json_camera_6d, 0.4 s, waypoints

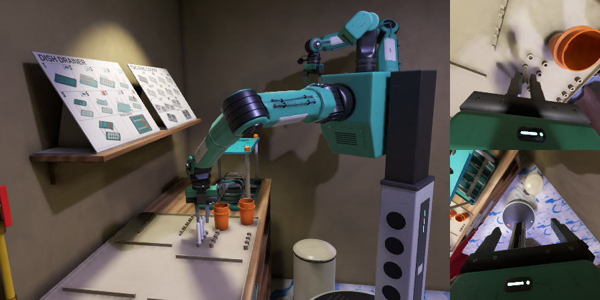R 443 -306 1601, 4 98 19, 75 -16 64, 110. L -82 255 1170, 3 98 19, 100 -4 6, 22. Base. Camera 546, -4 -98 -19
{"right": {"position": [0.443, -0.306, 1.601], "rotation": [-0.662, -0.120, 0.740, 0.748, -0.156, 0.645], "gripper": 0.110}, "left": {"position": [-0.082, 0.255, 1.170], "rotation": [-0.064, -0.186, 0.980, 0.997, -0.045, 0.057], "gripper": 0.022}, "base": [0.000, 0.000, 0.000]}

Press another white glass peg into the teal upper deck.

{"right": {"position": [0.443, -0.306, 1.601], "rotation": [-0.662, -0.120, 0.740, 0.749, -0.155, 0.645], "gripper": 0.110}, "left": {"position": [-0.079, 0.293, 1.178], "rotation": [-0.065, -0.186, 0.980, 0.997, -0.047, 0.058], "gripper": 0.022}, "base": [0.000, 0.000, 0.000]}
